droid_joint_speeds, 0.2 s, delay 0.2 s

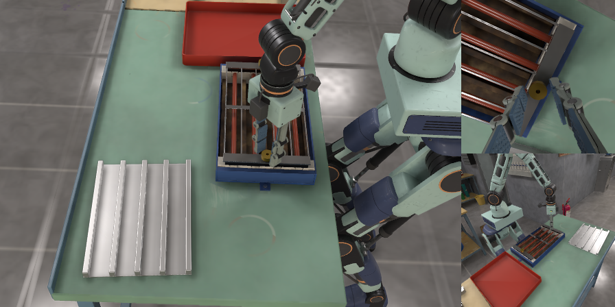R joints -42 25 -13 121 10 35 162, 377 208 77, -1 0 -100, -64 77 0, 38. Torso joints 327. Base. Camera 476 982 941, -2 -66 -75, -100 -2 4

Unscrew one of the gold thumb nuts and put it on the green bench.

[0.00, 0.00, 0.00, 0.00, 0.00, 0.00, 0.00, 0.89, 0.000, 0.000, 0.000, 0.00]
